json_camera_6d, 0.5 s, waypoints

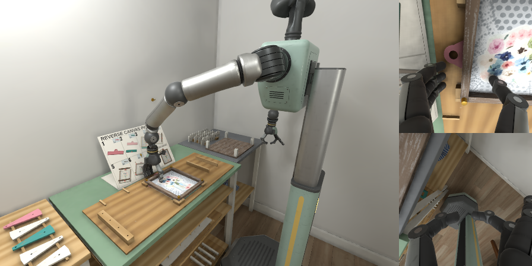R 527 84 1443, -1 94 34, 100 0 5, 20, tips 0 -19 129, 23 102 129, 0 18 130, -23 101 131. L -256 244 1070, -2 95 32, 79 21 -57, 85, tips 0 56 146, 23 -45 147, 0 -46 147, -23 -47 147. Base. Camera 611, 2 -95 -32
{"right": {"position": [0.527, 0.084, 1.443], "rotation": [-0.049, -0.340, 0.939, 0.999, -0.003, 0.051], "gripper": 0.020, "thumb": [0.000, -0.019, 0.129], "index": [0.023, 0.102, 0.129], "middle": [0.000, 0.018, 0.130], "ring": [-0.023, 0.101, 0.131]}, "left": {"position": [-0.256, 0.244, 1.070], "rotation": [0.607, -0.239, 0.758, 0.794, 0.210, -0.570], "gripper": 0.085, "thumb": [0.000, 0.056, 0.146], "index": [0.023, -0.045, 0.147], "middle": [0.000, -0.046, 0.147], "ring": [-0.023, -0.047, 0.147]}, "base": [0.000, 0.000, 0.000]}

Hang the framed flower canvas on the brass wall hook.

{"right": {"position": [0.527, 0.085, 1.443], "rotation": [-0.049, -0.340, 0.939, 0.999, -0.002, 0.051], "gripper": 0.020, "thumb": [0.000, -0.019, 0.129], "index": [0.023, 0.102, 0.129], "middle": [0.000, 0.018, 0.130], "ring": [-0.023, 0.103, 0.129]}, "left": {"position": [-0.256, 0.243, 1.070], "rotation": [0.603, -0.236, 0.762, 0.798, 0.206, -0.567], "gripper": 0.067, "thumb": [0.000, 0.046, 0.146], "index": [0.023, -0.036, 0.147], "middle": [0.000, -0.038, 0.147], "ring": [-0.023, -0.038, 0.147]}, "base": [0.000, 0.000, 0.000]}
